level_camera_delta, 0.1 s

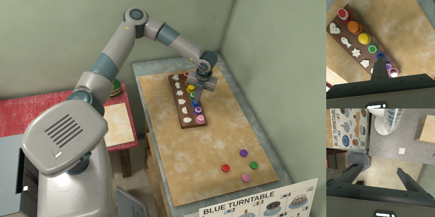R 216 548 -146, 0 100 0, 24 0 -97, 128. L 227 953 754, 0 100 0, 94 0 -34, 0. Base. Camera 1888, 5 81 59, 100 -6 0

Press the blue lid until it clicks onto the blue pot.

R501500501500500500500 L499525499499500501500
